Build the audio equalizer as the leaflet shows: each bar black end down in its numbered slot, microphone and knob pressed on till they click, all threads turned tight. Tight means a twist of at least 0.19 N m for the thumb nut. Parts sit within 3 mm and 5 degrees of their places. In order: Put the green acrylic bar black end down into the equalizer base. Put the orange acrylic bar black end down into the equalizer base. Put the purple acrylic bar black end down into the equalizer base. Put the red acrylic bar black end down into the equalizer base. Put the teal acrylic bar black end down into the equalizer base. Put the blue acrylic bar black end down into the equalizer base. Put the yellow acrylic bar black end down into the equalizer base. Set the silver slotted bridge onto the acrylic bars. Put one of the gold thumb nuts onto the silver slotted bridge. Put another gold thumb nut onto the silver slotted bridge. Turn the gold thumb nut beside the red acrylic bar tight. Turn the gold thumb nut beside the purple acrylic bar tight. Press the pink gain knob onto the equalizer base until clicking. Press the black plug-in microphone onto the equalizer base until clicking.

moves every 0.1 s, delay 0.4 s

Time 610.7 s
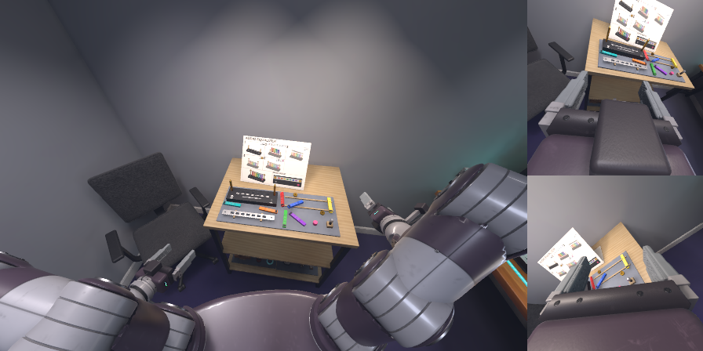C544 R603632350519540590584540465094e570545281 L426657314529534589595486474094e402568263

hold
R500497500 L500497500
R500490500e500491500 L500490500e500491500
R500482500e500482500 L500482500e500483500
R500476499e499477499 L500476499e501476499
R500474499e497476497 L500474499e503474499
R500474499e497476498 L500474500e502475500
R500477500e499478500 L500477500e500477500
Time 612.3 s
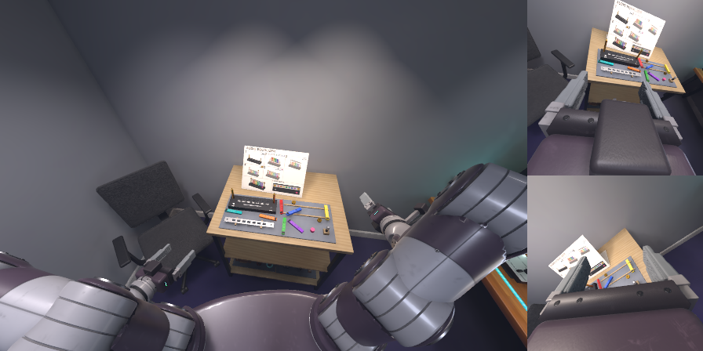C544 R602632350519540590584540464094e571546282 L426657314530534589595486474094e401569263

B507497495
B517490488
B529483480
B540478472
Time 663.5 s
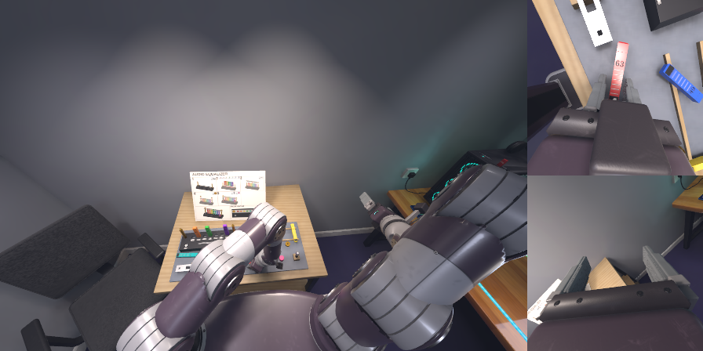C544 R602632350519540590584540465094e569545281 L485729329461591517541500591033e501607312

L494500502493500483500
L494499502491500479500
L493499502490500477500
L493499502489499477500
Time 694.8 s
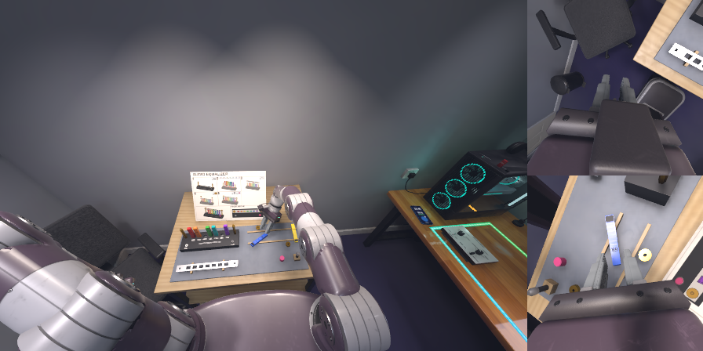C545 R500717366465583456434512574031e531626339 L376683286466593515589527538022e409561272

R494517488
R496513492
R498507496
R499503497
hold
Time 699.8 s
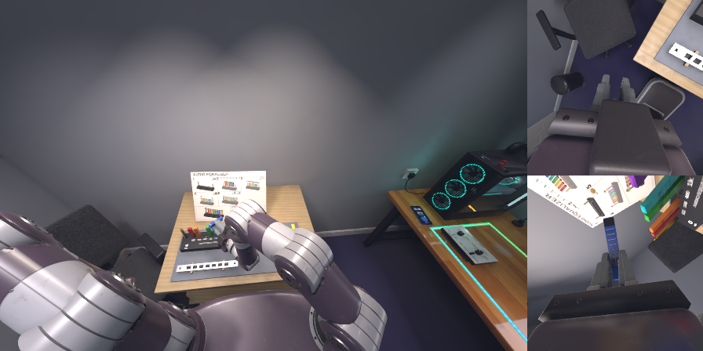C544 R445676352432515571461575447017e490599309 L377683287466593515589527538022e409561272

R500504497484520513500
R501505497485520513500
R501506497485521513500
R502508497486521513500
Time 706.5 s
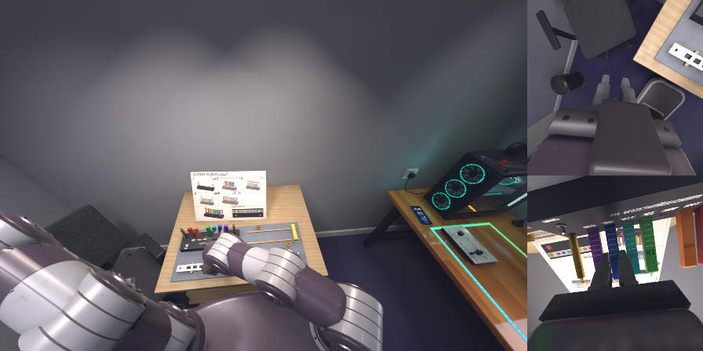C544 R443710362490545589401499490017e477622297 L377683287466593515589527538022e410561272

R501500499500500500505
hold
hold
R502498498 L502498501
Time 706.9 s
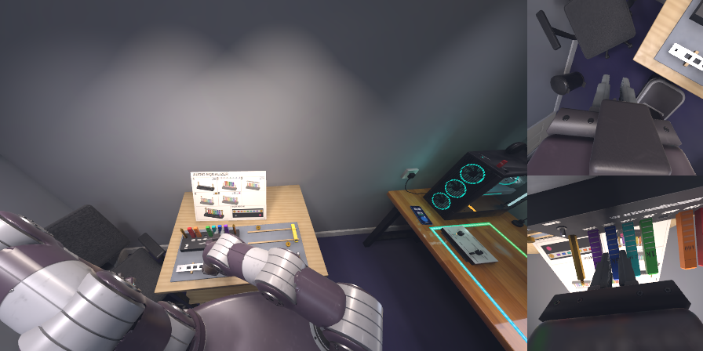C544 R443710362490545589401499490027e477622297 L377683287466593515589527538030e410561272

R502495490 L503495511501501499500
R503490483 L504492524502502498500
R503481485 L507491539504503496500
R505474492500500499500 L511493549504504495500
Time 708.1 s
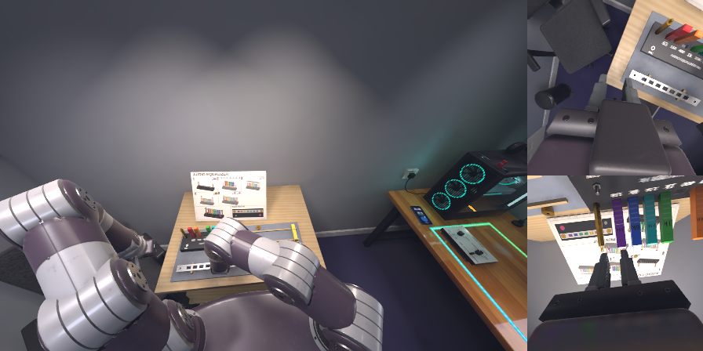C544 R460694358490549587401506485022e482599299 L387680324479595525595513530031e418561290

R557489497496501493500 L543508538501503497500
R557490496496502493500 L545508536500503497500
R557490493495502493500 L548508533500503498500
R557491492495503494500 L549508529500503498500
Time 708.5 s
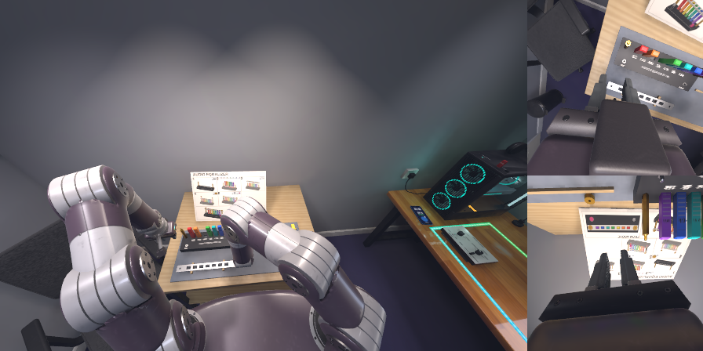C544 R480690358492554584403515481022e489591304 L399682341485595526596508525031e422563299

R558492490494504494500 L551509526500503498500
R557492489494505494500 L552509524500503498500
R557493487494505495500 L552509522500503499500
R557493485494506495500 L553509520501503499500
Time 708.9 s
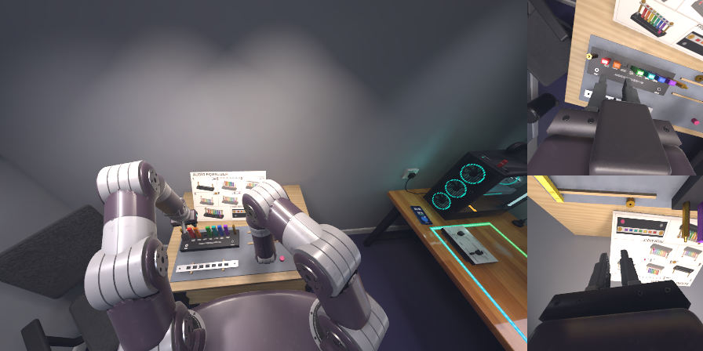C545 R506685356500561579404523482022e505581311 L419686358490596525598505521031e435569311

R556493483493507495500 L554510516
R556494482492508496500 L554509513501502499500
R555494481492509497500 L554509510500502500500
R554495479492510497500 L554510508501502500500
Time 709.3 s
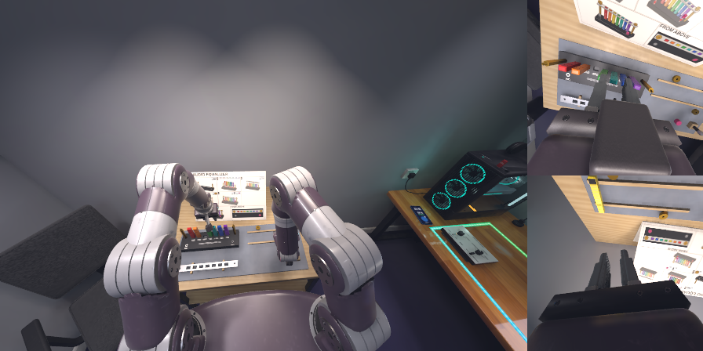C545 R529683351510568573405529486022e521575316 L441690368492596525598504517031e447575316

R554495477492510497500e545488498 L554510505501502500500
R553495475492511498500 L555510502502502500500
R551496474492511499500 L554510500
R551497473491511500500e543487478 L554511497502501500500
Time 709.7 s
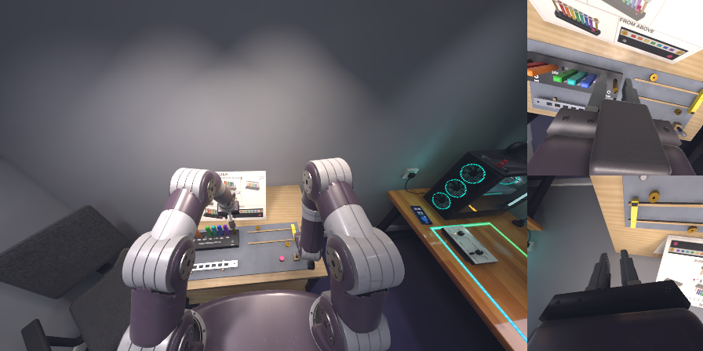C545 R549681345519574564406532492022e534570317 L460693374492596525599504515031e458580319

R550496471491511500500e541487474 L554510494503502500500
R549497469491511501500e537488475 L552510491503502499500
R548498469491511502500e536490476 L552510490503501499500
R546500469492511503500e533493475 L551511488503501499500
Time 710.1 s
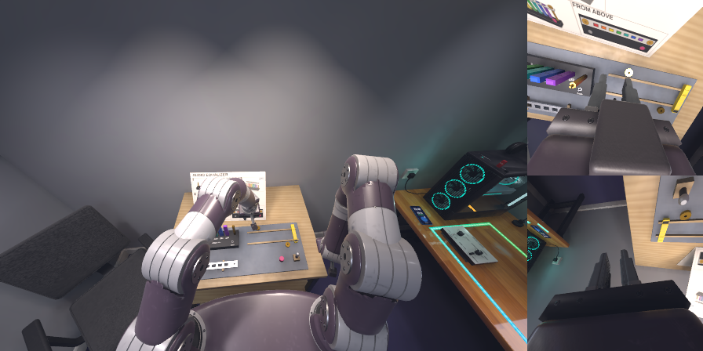C545 R572680335529581551406533502022e554565314 L483699375492596527599505513031e472587319

R545502468492510503500 L550512485504501499500
R542505467492508504500 L550512483504501499500
R534507471493506504500 L549513480504501499500
R524507479495504502500 L547514478505501498500
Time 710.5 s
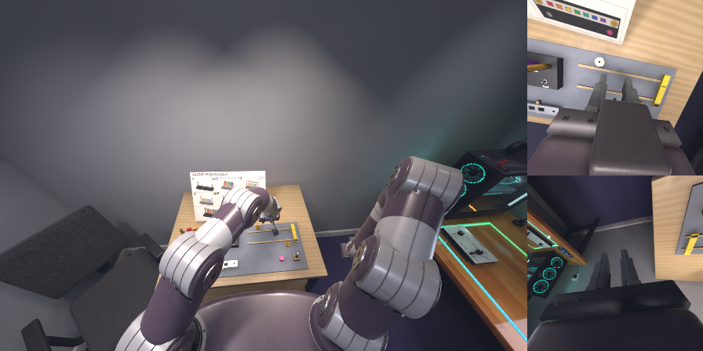C544 R592679324533587536406531512022e571559303 L506703372492595531599505512031e486594315

R513505488497502501500 L544517477505501498500
L539518479504501498500
L527516486503501498500
L515514492502500498500
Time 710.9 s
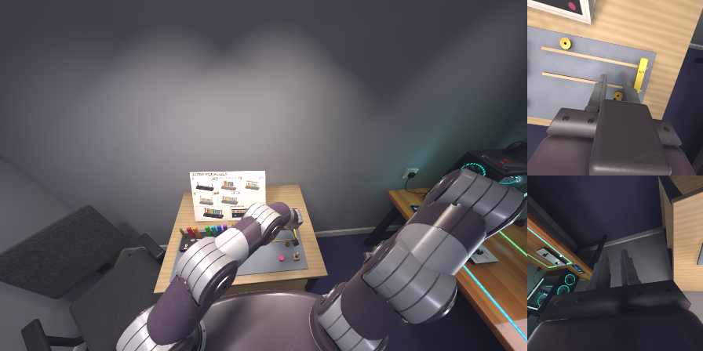C544 R608681312530592524405526519022e583559293 L527708365493593537599503511031e498603309

L505509498
L501505500
hold
L499500500
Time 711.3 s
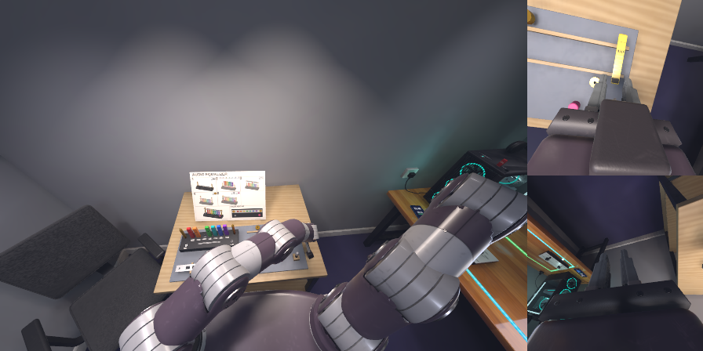C544 R610682310530593522405526519022e585560292 L542715358495591541599501510031e506613302

hold
L499500499
hold
hold
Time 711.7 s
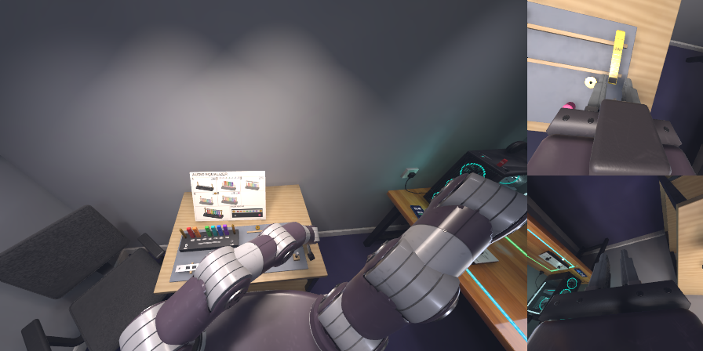C544 R611682310530593522405526519022e586560292 L543718358495591542599500511031e507617301

hold
hold
R498499499 L498499499
R497499499 L497499499
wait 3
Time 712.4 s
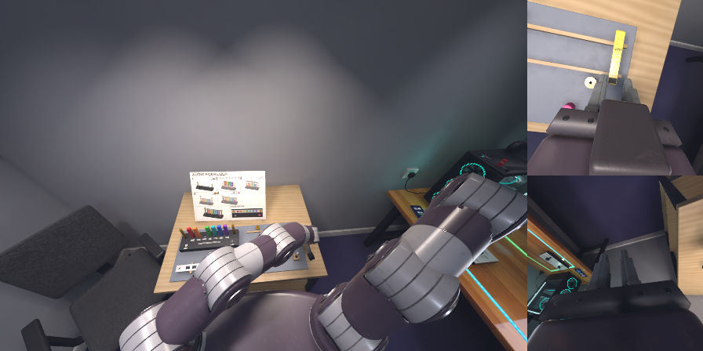C544 R611683310530593522405526519022e586560292 L543718358496591542599500510031e507617301

L499506502501500502500
L498514505501501503500
L497518507500501503500
L497516507
L498512505
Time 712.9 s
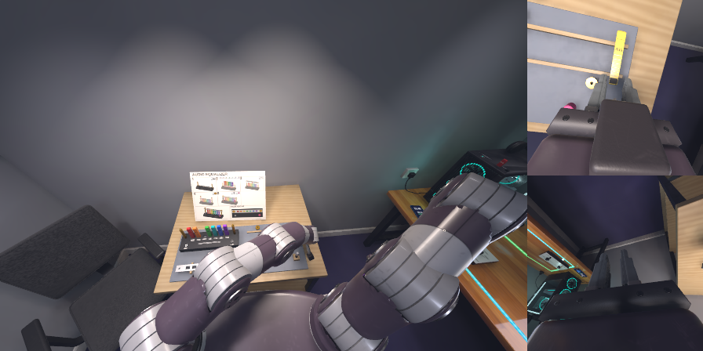C544 R610683310530593522405526519022e586560292 L543718358495591542599500511031e507618302

L498507503
L499502501
hold
hold
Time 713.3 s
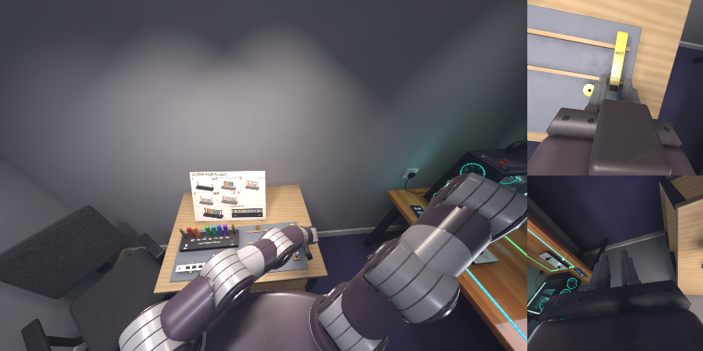C544 R610683310530593522405526519022e585560292 L542725361492591542599504510031e507628303

hold
L499499499501500500469
hold
L499499499500500500500
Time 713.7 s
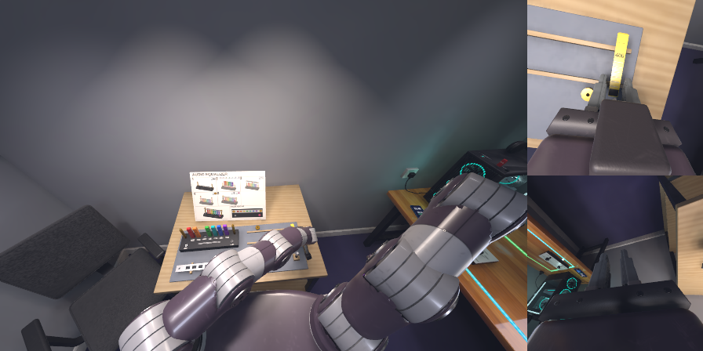C544 R610683310530593522405526519022e586560292 L542727362492590542599504510031e507629303

hold
L497494498500499500500
L495485496500497500500
L489479493500491499500
L478481487500482499500
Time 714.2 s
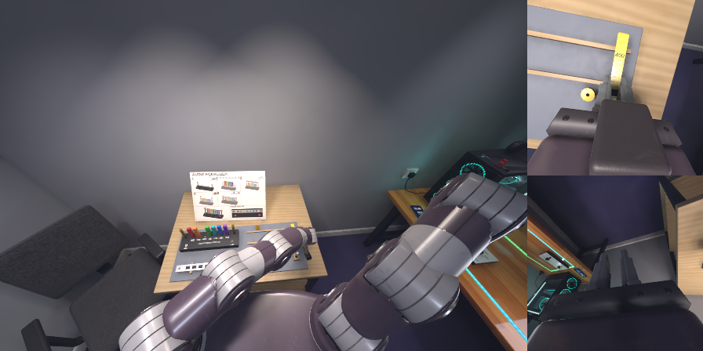C544 R610683310530593522405526519022e585560292 L542727362492590543599504510017e507629303

L470486483500476500500
L467491480500473500500
L466496479500472500500
L466499479500472500500
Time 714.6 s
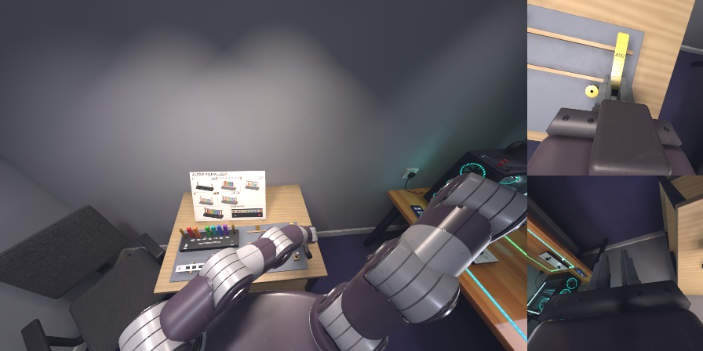C545 R610683310530593522405526519022e585560292 L540722361491590542599503515017e507623302

L466501479500471500500
L466504478501471500500
L467508479501472500500
L468512479500474499500
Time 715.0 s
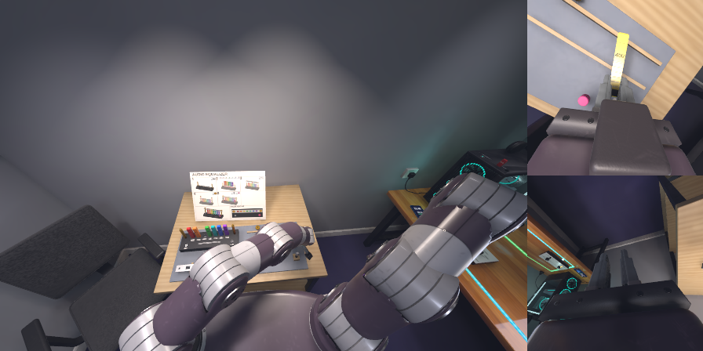C544 R610683310530593522405526519022e586560292 L527718354478590536587501550017e505615301

L475515484500479499500
L485517490500488500500
L494514495500495500500
L498506498
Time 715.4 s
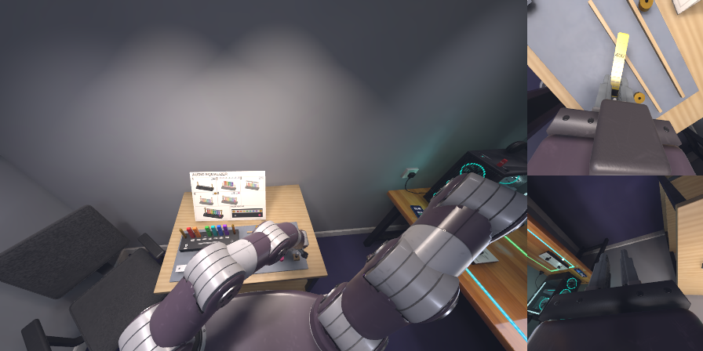C544 R610683310530593522405526519022e586560292 L512721344464590524555500583017e502614302

hold
L499499499500500500500
hold
hold
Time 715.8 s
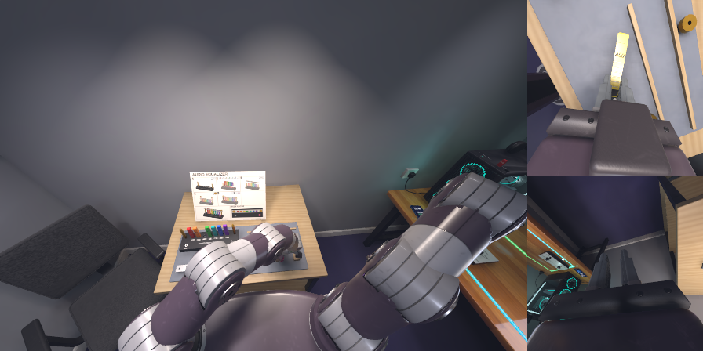C544 R610683310530593522405526519022e586560292 L507728340462591517541500591017e501618302

hold
L500501499
L500502499
L499502499
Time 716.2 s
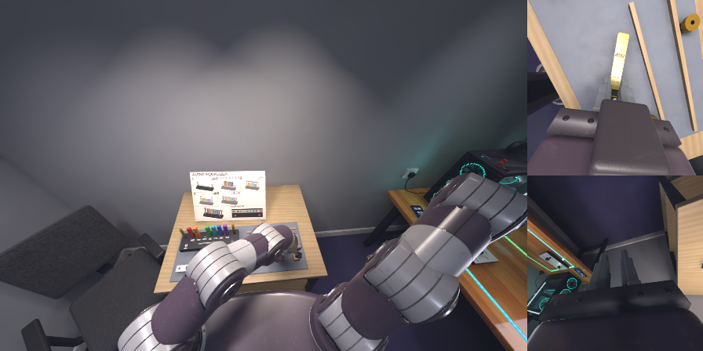C544 R610683310530593522405526519022e586560292 L507728340462591517541500591017e501618302

L499503499
L499503499
L499498499
hold
hold
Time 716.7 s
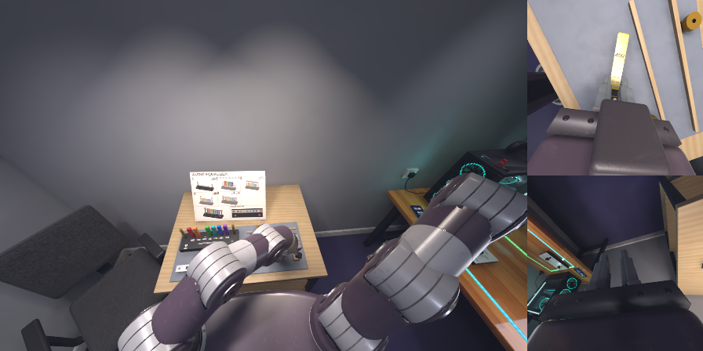C544 R610683310530593522405526519022e586560292 L507729340461591517541500591017e501620302

hold
hold
hold
L499499499500500500514
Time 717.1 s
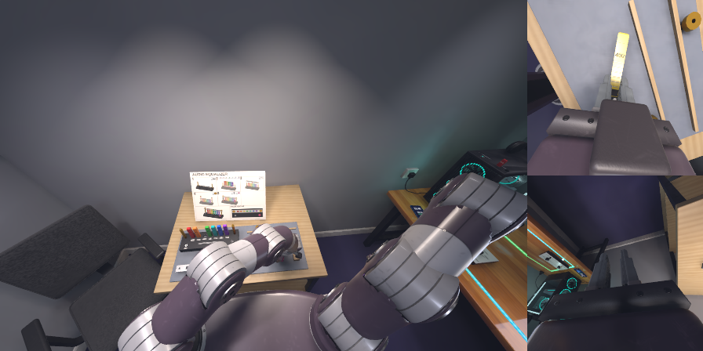C544 R610683310530593522405526519022e586560292 L507729340462591517541500591017e501619302

hold
hold
hold
L498500499499500497500
L496500500497500493500
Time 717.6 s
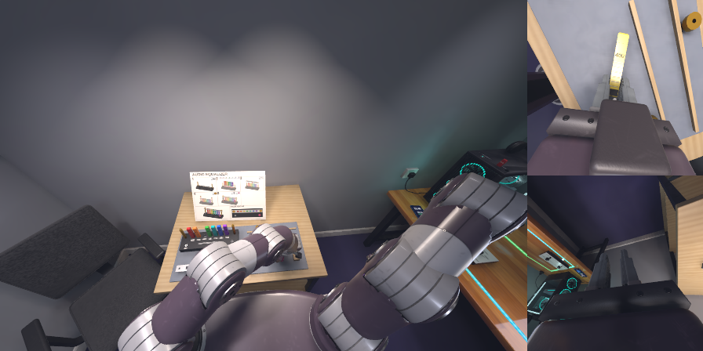C544 R610683310530593522405526519022e586560292 L507729340462591517541500591031e501619302

L493499502494500487500
L490499502491499482500
L490499503490499479500
L489499503490500477500
L489498504490500477500
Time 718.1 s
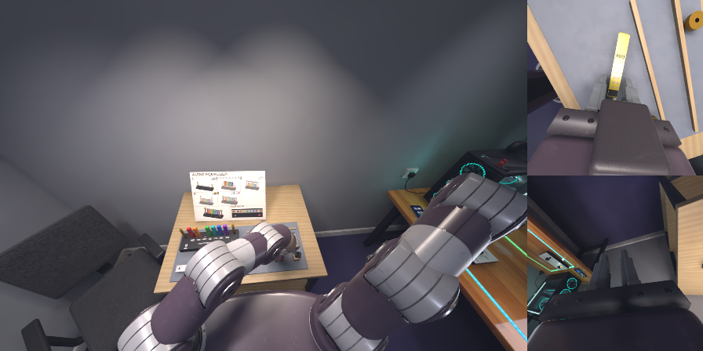C544 R610683310530593522405526519022e585560292 L506729341468594514541500591031e497616305

L488497505490499478500
L489498504490499478500
L490498504490500477500
L492497504491500479500
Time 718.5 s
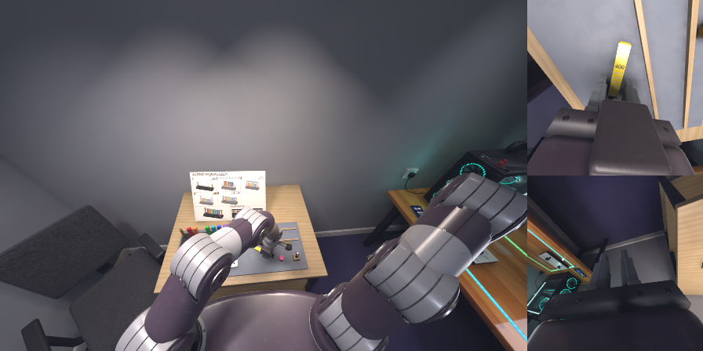C544 R610683310530593522405526519022e586560292 L503729342494600502541501591031e488610312

L494497503493500483500
L496499501496500489500
L498502499498500495500
L499502499
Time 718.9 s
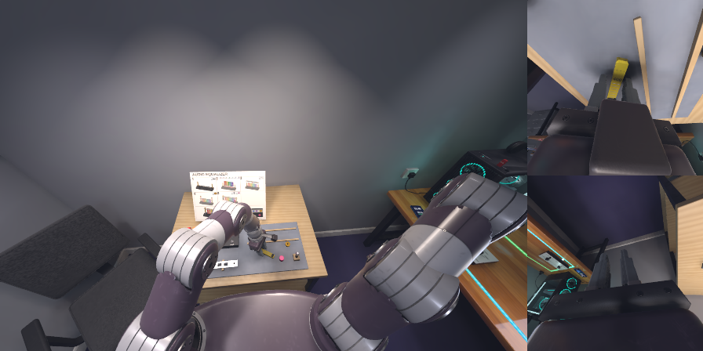C544 R610683310530593522405526519022e586560292 L498728344529595487541500591031e469614319

L500501499
hold
L499500499
hold
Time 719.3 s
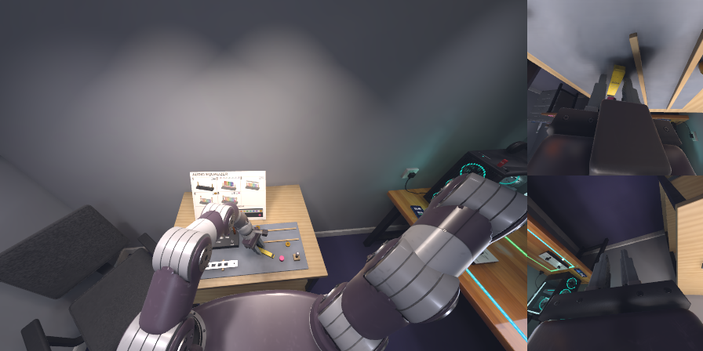C545 R611683310530593522405526519022e586560292 L497728345541589482541500591031e465617320

hold
hold
L499499499500500500469
hold
hold
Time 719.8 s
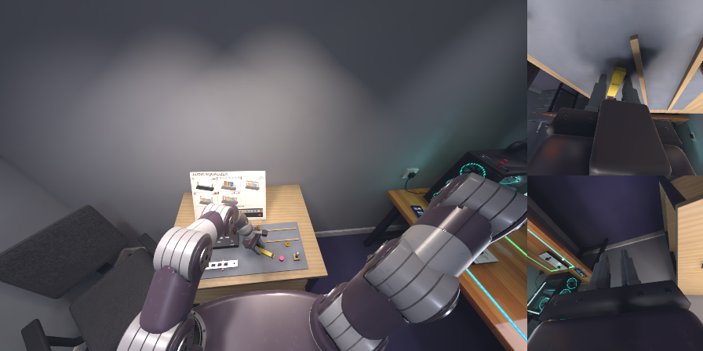C545 R611683310530593522405526519022e586560292 L496729345541589482541500591031e465618320

hold
L498493498501501501500
L495483497502501502500
L486475496507504505500
L472474493513509509500
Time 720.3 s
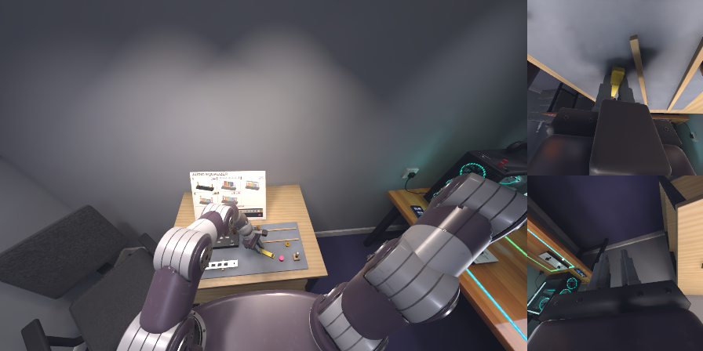C545 R610683310530593522405526519022e586560292 L496729345541589482541500591017e464618320

L463475493517512512500
L459478495519512514500
L458481497520513515500
L458483499520513516500
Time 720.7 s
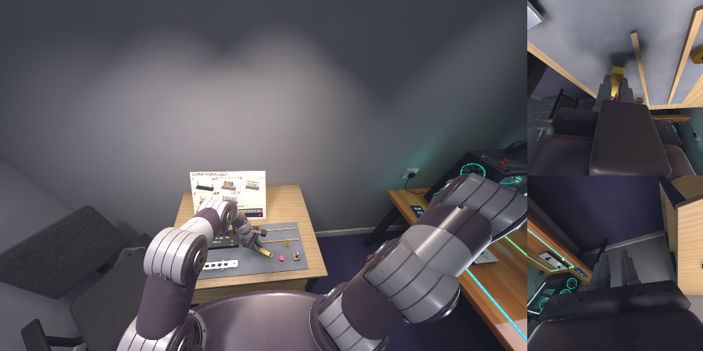C545 R610683310530593522405526519022e586560292 L492722344536593487544495589017e464610318

L458484501520512516500
L458485501520512515500
L458486502520513515500
L457487502521512516500e487498477
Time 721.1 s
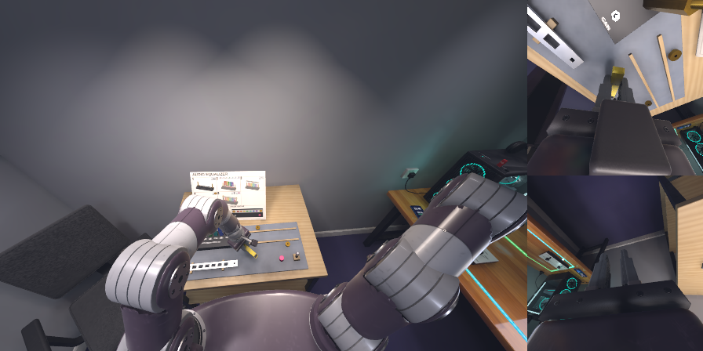C544 R611683310530593522405526519022e586560292 L476713343516598510562482576017e461594310

Re501500501 L458488504521512516500e487497491
Re499500500 L460488505521512515500e485499500
Re497500499 L460489506521512515500e481504504
L461489506521512514500e477510506
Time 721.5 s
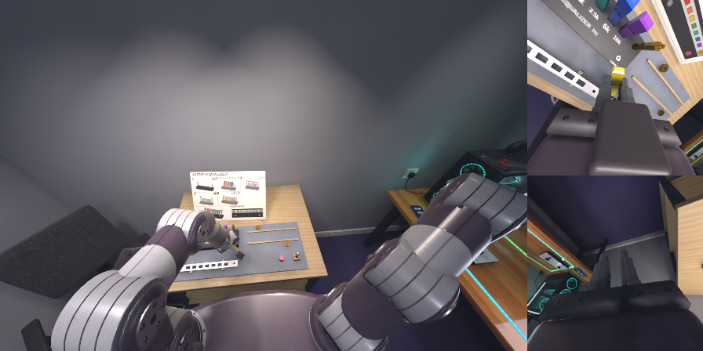C544 R611683310530593522405526519022e586560293 L456706344498591541581478555017e455589294

L461490507521512515500e471517507
L461492508521512515500e465523510
Re501500501 L464496510520512514500e461528510
Re503498502 L469501512517510511500e462532509
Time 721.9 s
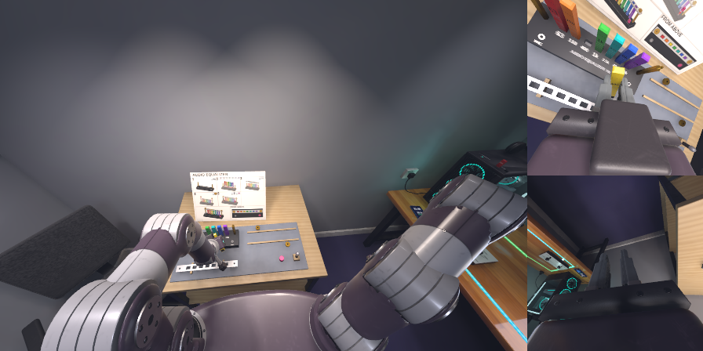C544 R611683310530593522405526519022e586561292 L439702347490574567593483533017e446591294

Re503500502 L476506514513507508500e470530510
Re502501501 L486510514507503505500e484524510
L494509512503501502500
L498505507
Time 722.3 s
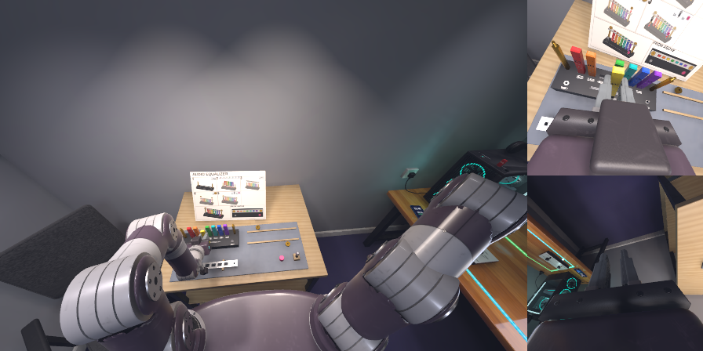C544 R611682310530593522405526519022e586560292 L426699351490553584599495515017e435598297

L500502502
L499500501
L499500500
hold
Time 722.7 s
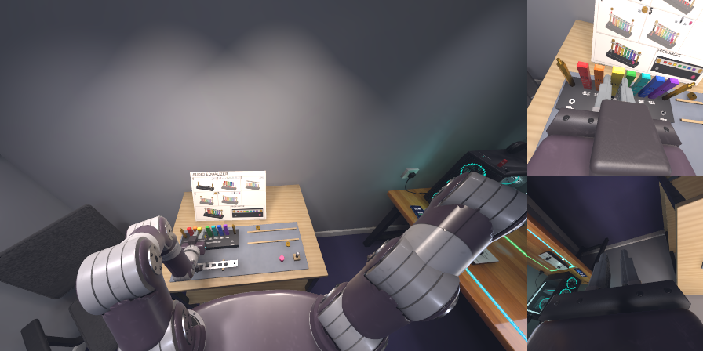C545 R611682310530593522405526519022e587560292 L421703356491545589600500510017e427608301

hold
hold
hold
hold
L501500499
